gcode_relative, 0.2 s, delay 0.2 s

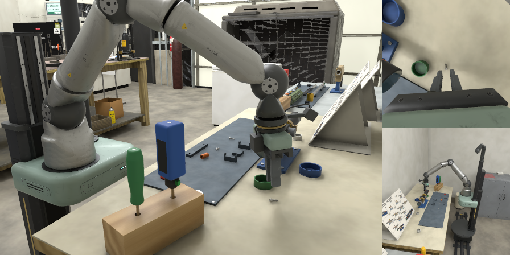R 627 92 55, 8 6 -99, 62 -79 0, 19. Base. Camera 791 -551 378, -49 82 -30, 86 51 -2

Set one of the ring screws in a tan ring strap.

G91 G1 X-1.2 Y-0.8 Z-17.5
